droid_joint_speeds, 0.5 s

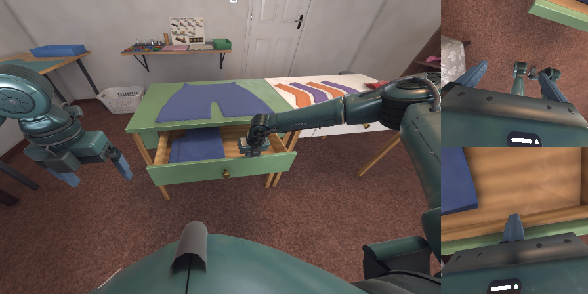R joints 100 36 -125 95 -100 53 -117, 533 -199 85, 27 0 -96, 1 -100 1, 0. L joints 88 62 -73 125 98 -103 64, 359 240 261, 1 0 -100, 0 -100 0, 110. Torso joints 205. Base. Head -9 43. Camera 112 -12 556, 72 -11 -68, -15 -99 0

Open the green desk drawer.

[-0.04, 0.10, 0.07, 0.18, -0.14, 0.08, 0.12, 1.00, 0.00, 0.00, 0.00, 0.00, 0.00, 0.00, 0.00, 0.00, 0.000, 0.000, 0.000, 0.000, 0.00, 0.00]
